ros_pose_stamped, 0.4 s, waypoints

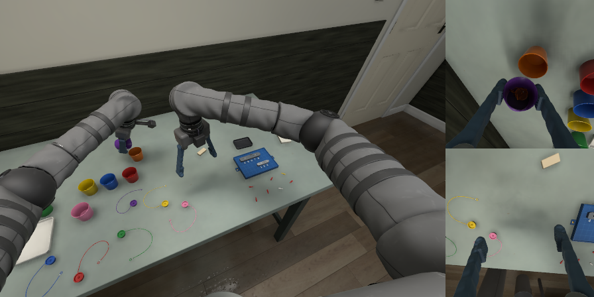R 534 0 137, 0 0 -100, 48 -88 0, 124. L 734 295 84, 25 37 -89, -97 11 -23, 47. Camera 99 -14 648, 68 -12 -72, -17 -98 0
right_pose: {position: {x: 0.5341, y: -0.0005, z: 0.1373}, orientation: {x: 0.969, y: 0.248, z: 0.000, w: 0.000}}
right_gripper: {position: 0.1240}
left_pose: {position: {x: 0.7337, y: 0.2949, z: 0.0842}, orientation: {x: -0.666, y: 0.710, z: 0.050, w: 0.224}}
left_gripper: {position: 0.0470}

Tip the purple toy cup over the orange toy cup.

right_pose: {position: {x: 0.5341, y: -0.0005, z: 0.1372}, orientation: {x: 0.969, y: 0.248, z: 0.000, w: 0.000}}
left_pose: {position: {x: 0.7339, y: 0.2874, z: 0.0831}, orientation: {x: -0.590, y: 0.721, z: 0.154, w: 0.330}}
left_gripper: {position: 0.0392}
